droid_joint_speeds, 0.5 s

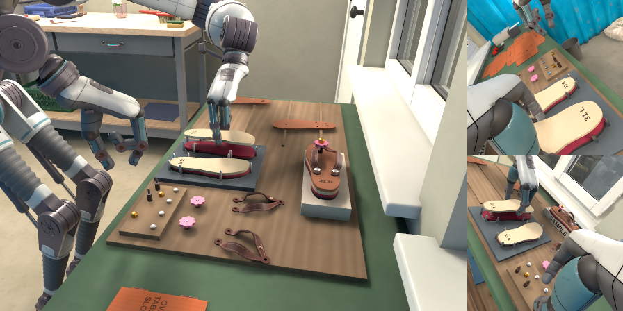R joints 80 93 -66 131 -105 41 -170, 533 -368 136, 0 0 -100, 85 53 0, 12, tips 22 35 153, 23 81 155, 8 55 93. L joints 97 32 -80 102 85 -56 -23, 651 -80 77, 0 -1 -100, -4 100 -1, 39, tips 21 -16 153, 22 -95 154, 9 -54 85. Torso joints 414. Base. Camera 879 -910 464, -21 86 -47, 97 23 0

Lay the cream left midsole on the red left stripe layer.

[0.00, 0.00, 0.00, 0.00, 0.00, 0.00, 0.00, 0.90, 0.000, 0.000, 0.000, 0.000, 0.000, 0.000, 0.000, 0.000, 0.000, -0.06, -0.02, -0.02, -0.04, -0.06, 0.04, -0.03, 0.80, 0.000, -0.002, 0.001, 0.000, 0.000, 0.000, 0.000, 0.000, 0.000, 0.000, 0.000, 0.000, 0.000]
